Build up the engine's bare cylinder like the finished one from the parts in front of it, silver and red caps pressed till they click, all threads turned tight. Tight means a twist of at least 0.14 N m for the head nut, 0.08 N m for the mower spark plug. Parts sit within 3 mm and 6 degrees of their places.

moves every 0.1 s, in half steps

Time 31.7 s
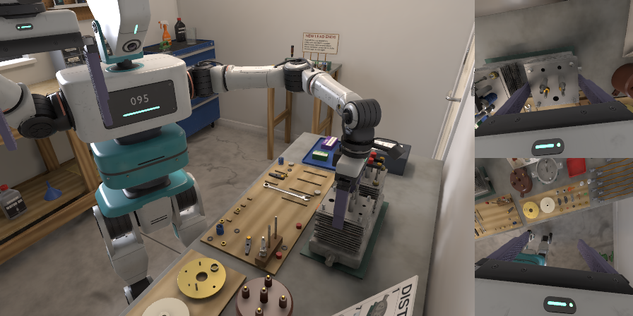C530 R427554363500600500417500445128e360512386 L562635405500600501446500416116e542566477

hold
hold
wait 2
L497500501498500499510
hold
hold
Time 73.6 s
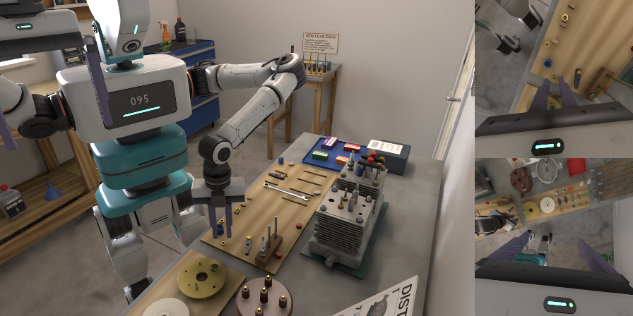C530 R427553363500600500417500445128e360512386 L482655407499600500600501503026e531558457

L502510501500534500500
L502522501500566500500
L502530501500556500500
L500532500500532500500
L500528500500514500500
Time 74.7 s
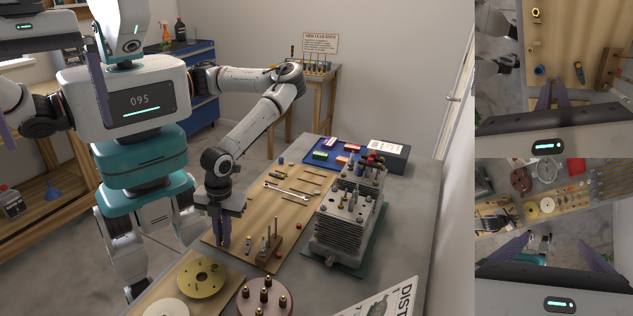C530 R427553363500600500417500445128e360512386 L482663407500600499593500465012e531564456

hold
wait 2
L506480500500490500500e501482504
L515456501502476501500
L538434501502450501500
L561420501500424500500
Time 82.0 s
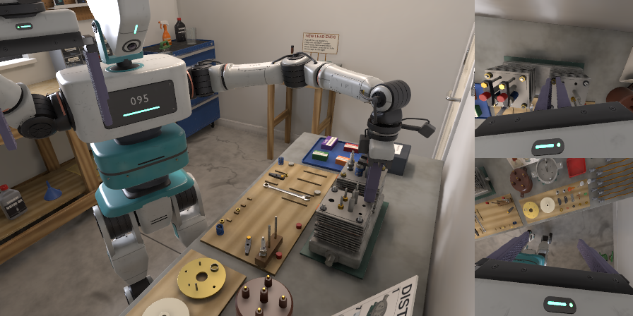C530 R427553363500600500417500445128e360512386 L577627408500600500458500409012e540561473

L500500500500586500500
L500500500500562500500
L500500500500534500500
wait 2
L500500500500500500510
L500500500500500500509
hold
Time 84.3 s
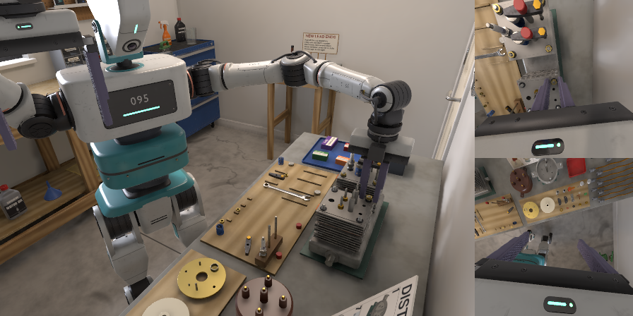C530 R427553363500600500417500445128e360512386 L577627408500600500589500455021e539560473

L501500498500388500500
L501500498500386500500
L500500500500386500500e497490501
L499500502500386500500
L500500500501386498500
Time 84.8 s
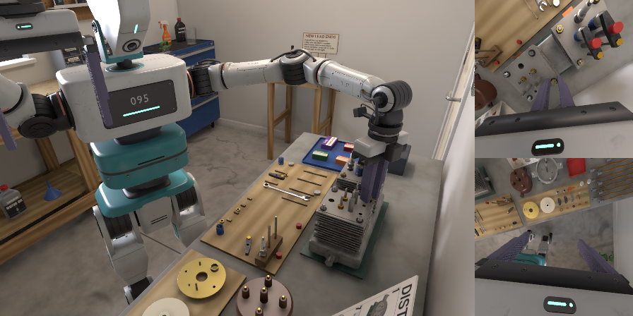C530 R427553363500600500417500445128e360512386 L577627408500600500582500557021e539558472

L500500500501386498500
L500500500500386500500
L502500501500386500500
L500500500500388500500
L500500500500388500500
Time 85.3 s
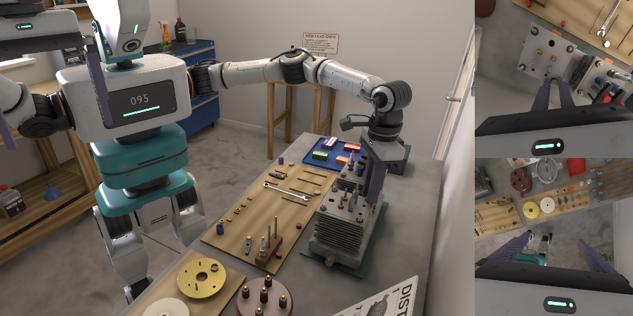C530 R427553363500600500417500445128e360512386 L577627408500600500489500599021e539558472

L500500500500386500500e496488499
L500500500500386500500
L500498500500390500500
L500500500500410500500
L500500500500436500479
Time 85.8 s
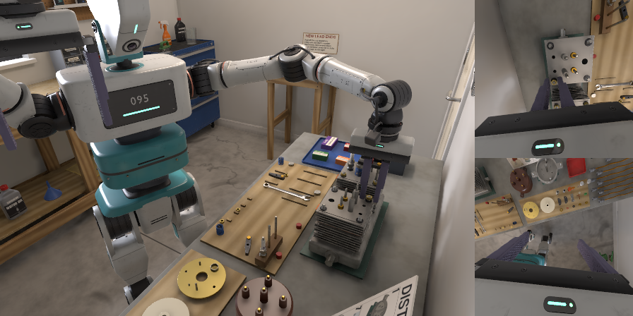C530 R427553363500600500417500445128e360512386 L578627408500600500410500544021e538556472

L500500500500466500500
hold
hold
L500500500500506500500
L500500500500532500500
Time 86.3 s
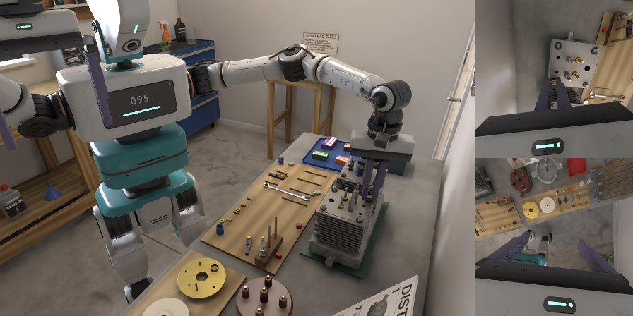C530 R427553363500600500417500445128e360512386 L578627408500600500405500531012e538555472

L500500500500562500500
L500500500500588500500
L500500500500606500500
L500500500500612500500
L500500500500614500500
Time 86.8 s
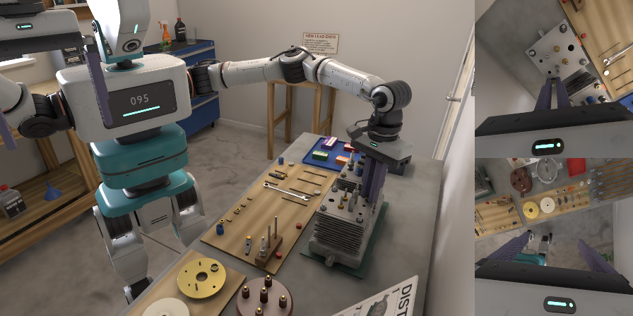C530 R427553363500600500417500445128e360512386 L577627408500600500460500591012e539557472

L500500500500614500500
L500500500500614500500
L501500498500614500500e498500499
L501500498500616500500
L501500498500616500500
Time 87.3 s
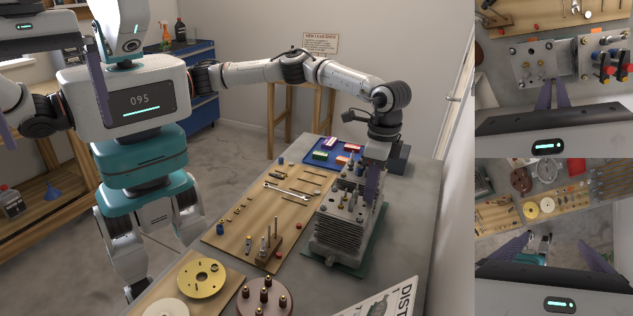C530 R427553363500600500417500445128e360512386 L577627408500600501562500578012e539558472

L501500498500614500500
L501500498500614500500
L501500498500614500500
L501500498499614502500
L499500497499616502500
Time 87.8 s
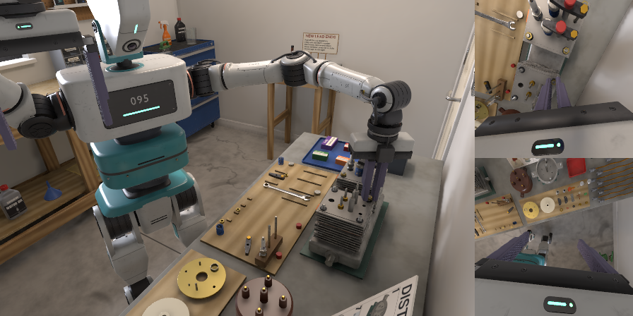C530 R427553363500600500417500445128e360512386 L578627408500600500598500482012e539560473

L499500497500616500500
L499500497500614500500e499500502
L499500497499614502500
L499500497499614502500
L498500499500616500500
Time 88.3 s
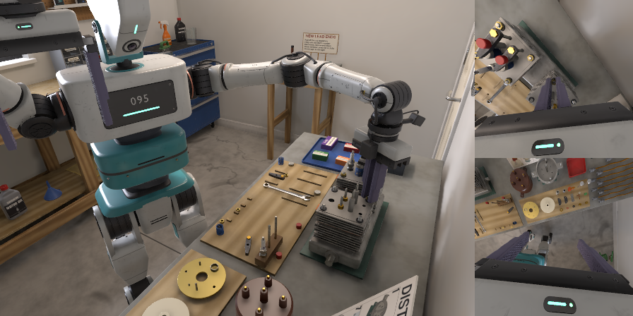C530 R427553363500600500417500445128e360512386 L578628408500600500530500405012e540561473

L498500499500616500500
L498500499500614500500
L498500499500610500500
L498500499499590502500e499496497
L498500499500566500500
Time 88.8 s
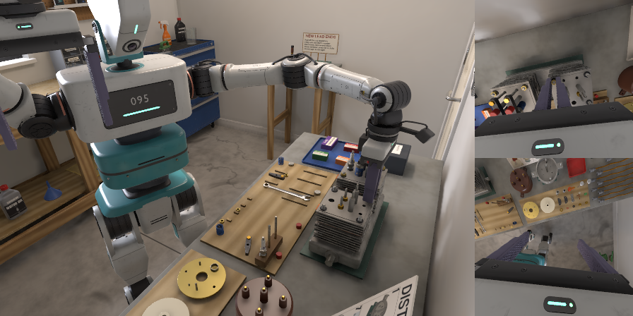C530 R427553363500600500417500445128e360512386 L578628408500600500435500424012e540561473

L498500499500536500500
hold
hold
L500500500500500500510
L500500500500500500509
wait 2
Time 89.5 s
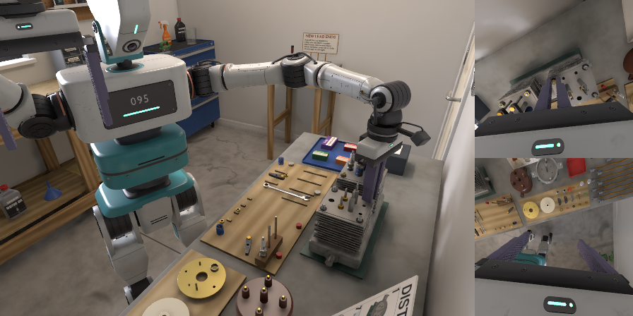C530 R427553363500600500417500445128e360512386 L578628408500600500423500436015e540561473

hold
hold
L500500500500494500500
L500500500500468500500
L500500500500438500500
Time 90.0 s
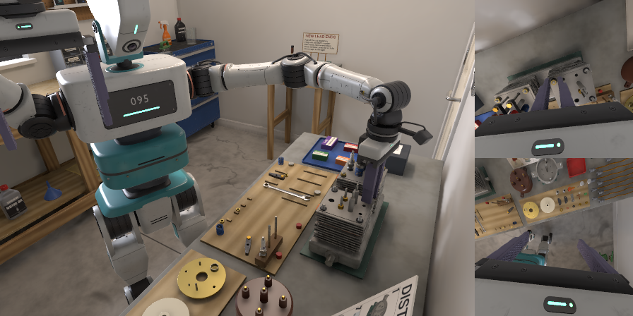C530 R427553363500600500417500445128e360512386 L578628408500600500436500424021e540561473

L500500500500412500500
L500500500500396500500
L500500500500388500500
L500500500500386500500
L500500500500386500500
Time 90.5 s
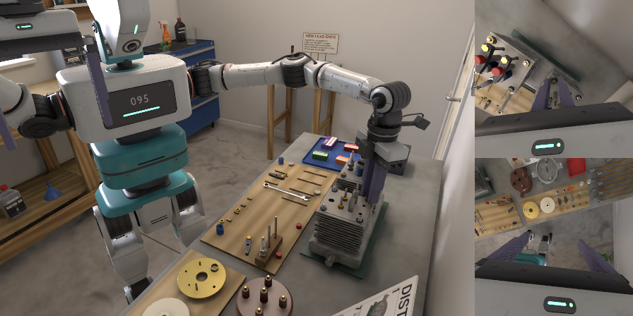C530 R427553363500600500417500445128e360512386 L578628408500600500530500405021e540561473

L500500500500386500500
L500500500500386500500e497492501
L500500500498386499500
L500500500498388499500
L500500500500388500500
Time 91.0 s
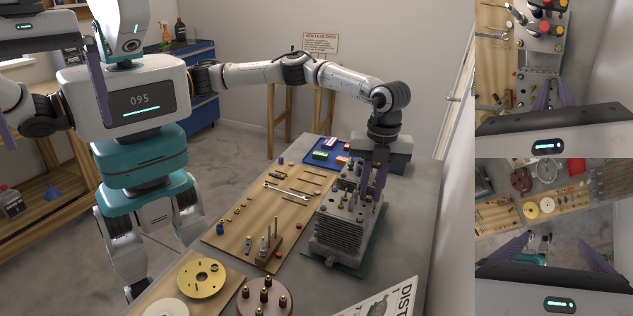C530 R427553363500600500417500445128e360512386 L577628408500600500598500481021e539560473

L500500500500386500500
L500500500500386500500
L500500500500386500500e496490499
L500500500500386500500
L500498500500386500500
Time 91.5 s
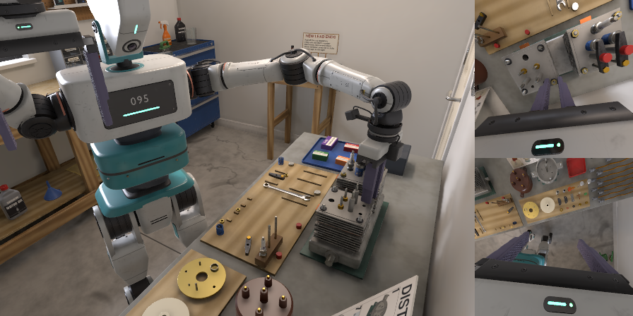C530 R427554363500600500417500445128e360512386 L577628408500600500563500578021e539558472

L500500500500386500500
L500500500500388500500
L500500500500388500500
L500500500500386500500
L500500500500386500500
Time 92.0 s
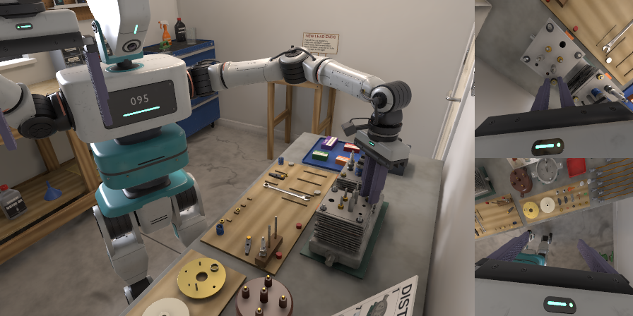C530 R427553363500600500417500445128e360512386 L577628408500600500462500592021e539557472

L500500500500386500500
L500500500500390500500e498488495
L500500500500410500500
L500500500500436500479
L500500500502466501500
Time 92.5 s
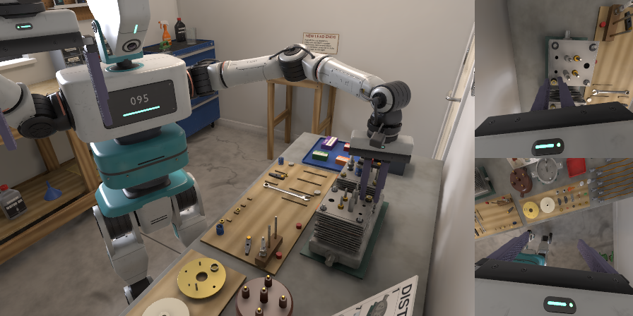C530 R427553363500600500417500445128e360512386 L578628408500600500406500535021e538555472

hold
hold
hold
hold
L500500500500504500500
L500500500500530500500
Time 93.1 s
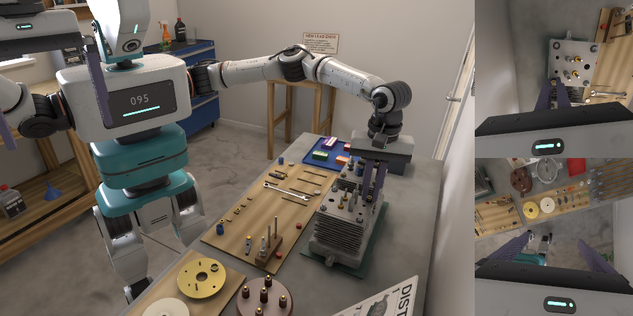C530 R427553363500600500417500445128e360512386 L578628408500600500407500538012e538556471

L500500500500562500500
L500500500500588500500
L500500500500604500500
L500500500500612500500
L500500500500614500500
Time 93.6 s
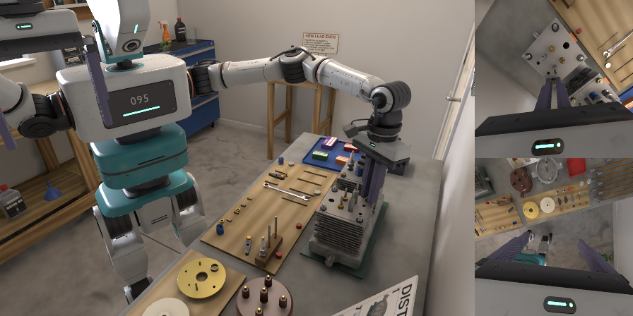C530 R427553363500600500417500445128e360512386 L577628408500600501473500596012e539557472

L500500500500614500500
L500500500499614502500
L501500498500614500500
L501500498500614500500
L501500498499614502500e498500499
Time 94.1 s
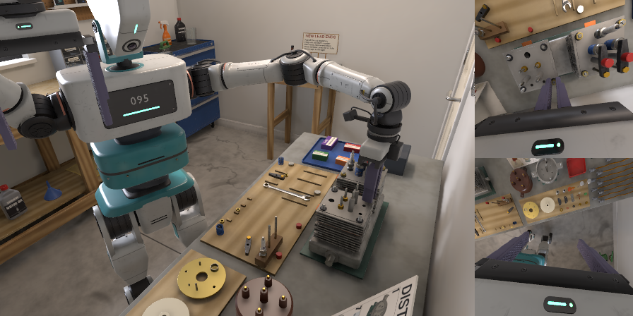C530 R427553363500600500417500445128e360512386 L577628408500600500572500569012e539559473

L501500498500612500500
L501500498500612500500
L501500498500614500500
L501500498500614500500
L499500497499614502500
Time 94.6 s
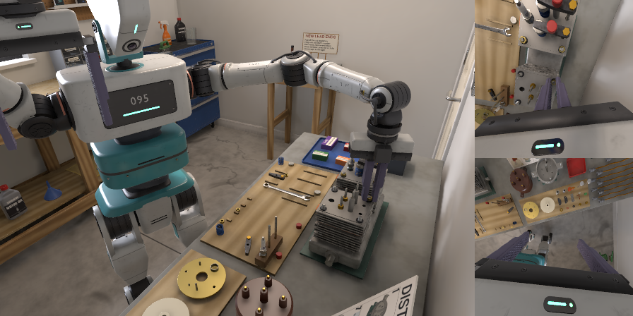C530 R427553363500600500417500445128e360512386 L578628408500600500595500470012e539560473

L499500497499614502500
L499502497500614500500
L499502497500614500500
L499502497499614502500
L498502499499614502500e499498502
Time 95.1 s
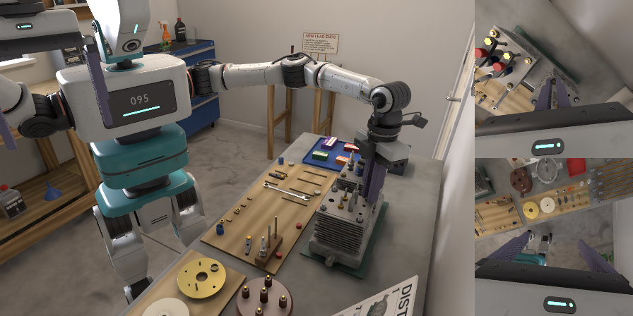C530 R427553363500600500417500445128e360512386 L578628408500600500518500402012e540561473

L498502499500614500500
L498502499500614500500
L498502499500610500500
L498500499500590500500
L498500499500564500500
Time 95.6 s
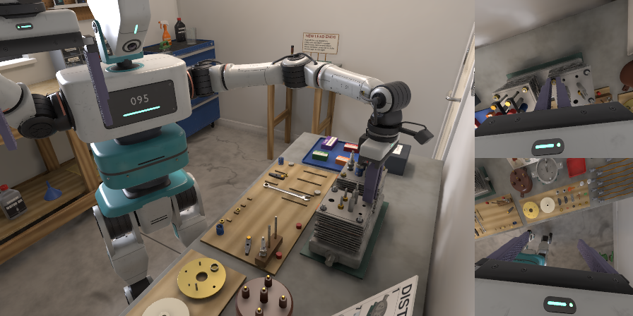C530 R427553363500600500417500445128e360512386 L578628408500600500430500428012e540562473

L498500499500534500500
hold
hold
L498500499500500500510
L498500499500500500509
hold
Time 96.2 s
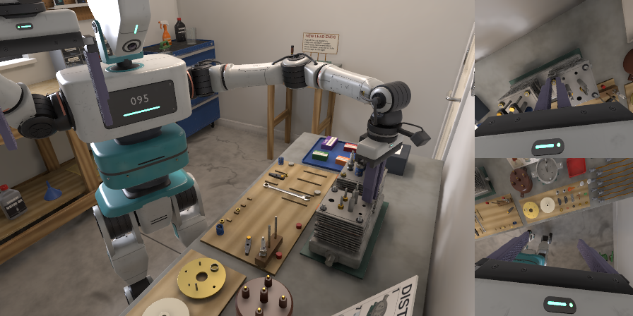C530 R427553363500600500417500445128e360512386 L577628408500600500424500435020e540562473

hold
L502500501500494500500
L502500501500468500500
L500502500502438501500
L500500500500412500500
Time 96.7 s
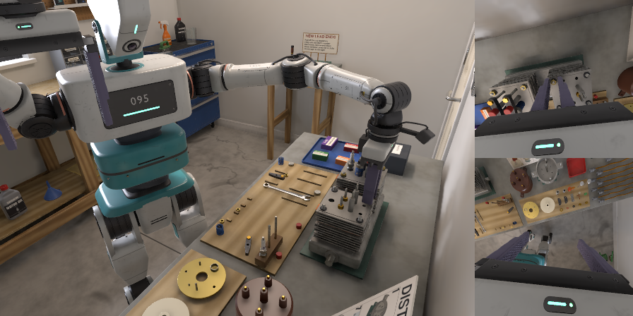C530 R427553363500600500417500445128e360512386 L577628408500600500449500414021e540562473

L500500500500394500500
L502500501500388500500e498492499
L500500500500388500500
L500498500500386500500
L500500500500386500500
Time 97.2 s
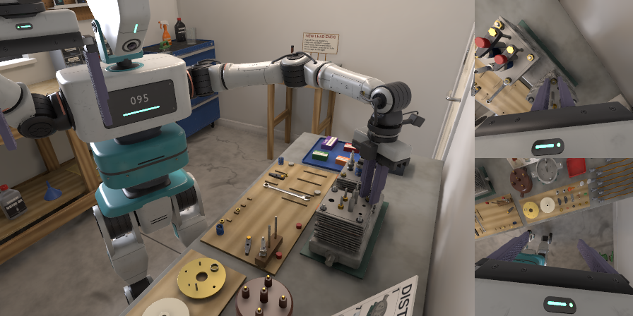C530 R427553363500600500417500445128e360512386 L577628408500600500550500413021e540561473

L500500500500386500500
L500500500500386500500
L500500500500386500500
L500500500500386500500e497490501
L500500500501388498500
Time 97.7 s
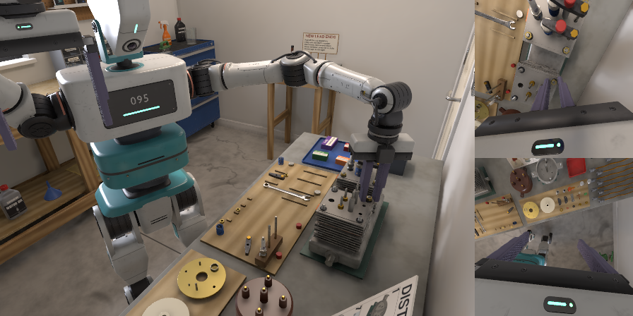C530 R427554363500600500417500445128e360512386 L578628408500600500600500503021e539560473

L500498500501388498500
L500500500500386500500
L500500500498386499500
L500500500500386500500
L500500500500386500500
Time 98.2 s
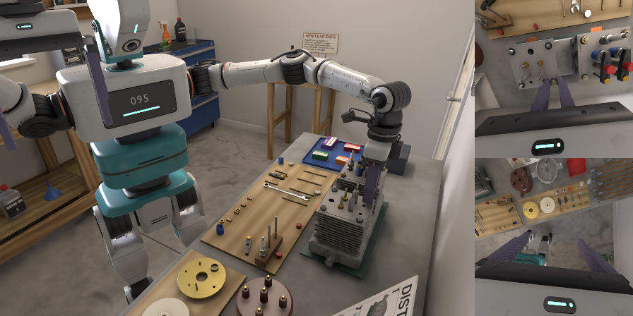C530 R427553363500600500417500445128e360512386 L578628408500600500545500589021e539558473

L499502497500386500500
L500500500500386500500
L500500500500388500500e497488497
L500500500500388500500
L500498500500386500500
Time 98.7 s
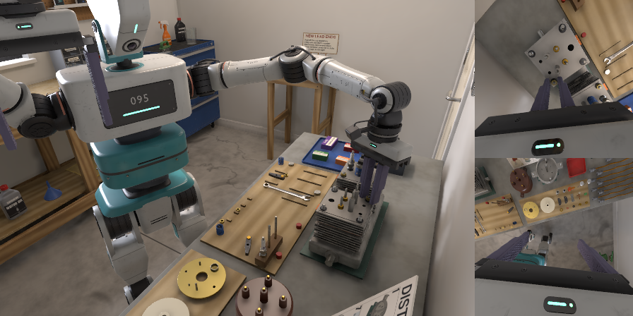C530 R427553363500600500417500445128e360512386 L577628408500600500443500582021e539557472

L500500500500390500500
L500500500500410500500
L500500500500436500479
L500500500502466501500
L500500500502488501500
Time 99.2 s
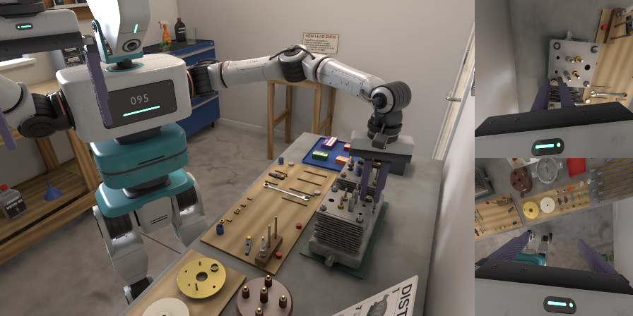C530 R427553363500600500417500445128e360512386 L577628408500600500406500534020e538556472

L500502500500498500500
hold
hold
L500500500500506500500
L500502500500532500500
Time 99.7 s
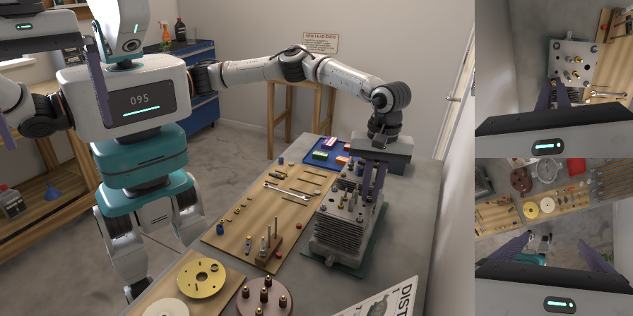C530 R427553363500600500417500445128e360512386 L577628408500600500407500538012e538556472

L500502500500562500500
L500502500500588500500
L500502500500606500500
L502502501500612500500
L502502501500612500500
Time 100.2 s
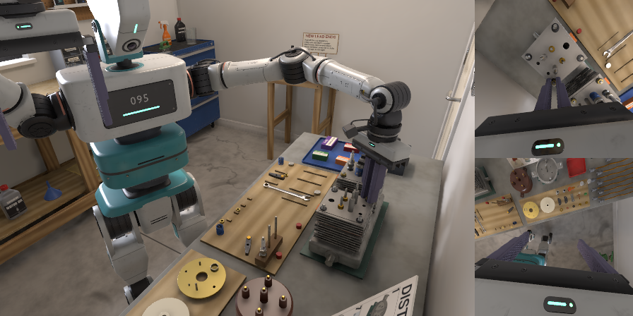C530 R427553363500600500417500445128e360512386 L577628408500600500473500596012e539557472

L502502501500614500500
L503502499500614500500e498498499
L503502499500614500500
L503502499500614500500
L501502498500614500500
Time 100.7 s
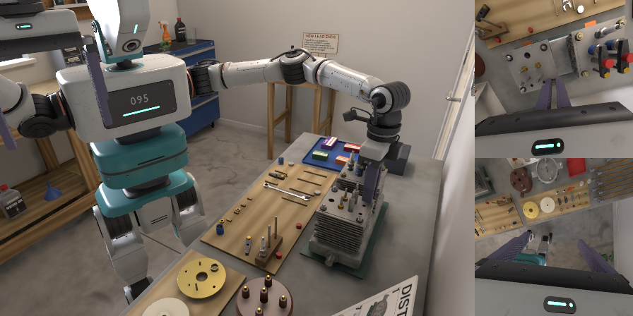C530 R427553363500600500417500445128e360512386 L577628408500600500572500569012e539558473

L501502498500614500500
L501502498500614500500
L501502496500614500500
L501502496500614500500
L499502497500614500500
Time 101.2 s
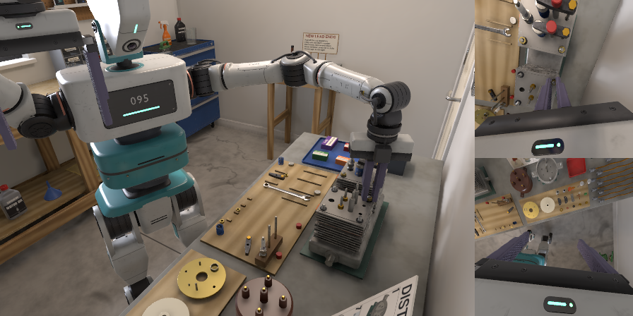C530 R427553363500600500417500445128e360512386 L578628408500600500595500469012e540560473

L499502497500614500500
L499502497500614500500
L499502497500614500500
L499502497500614500500e499496496
L497502497502614501500
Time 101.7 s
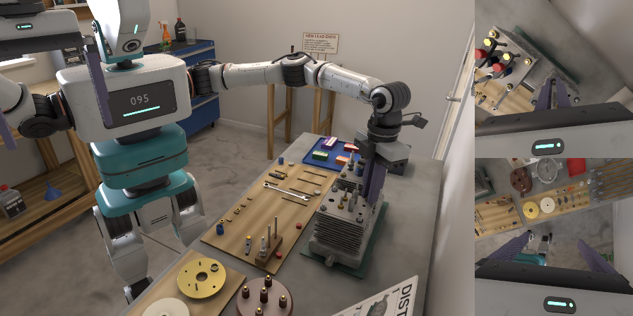C530 R427553363500600500417500445128e360512386 L578628408501600500518500402012e540561473

L496502499502614501500
L496502499499614502500
L498502499499610502500
L498502499502590501500
L498502499500564500500
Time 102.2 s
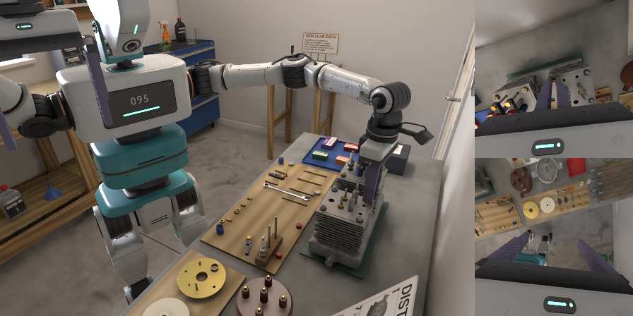C530 R427553363500600500417500445128e360512386 L578628408501600500430500429012e540562473

L497502501500534500500
hold
hold
L500500500500500500500
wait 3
L500500500500500500510
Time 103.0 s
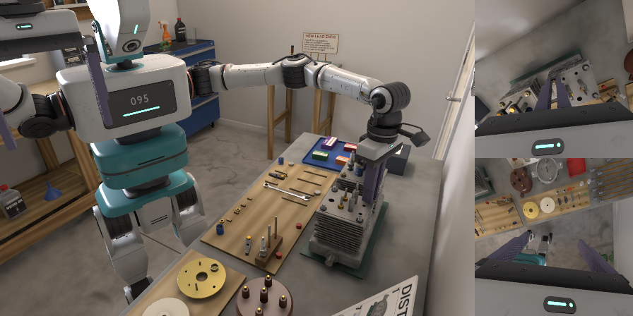C530 R427553363500600500417500445128e360512386 L578628408501600500423500436012e540562473

L500500500500500500509
hold
hold
L500500500500498500500
L499500502499474502500
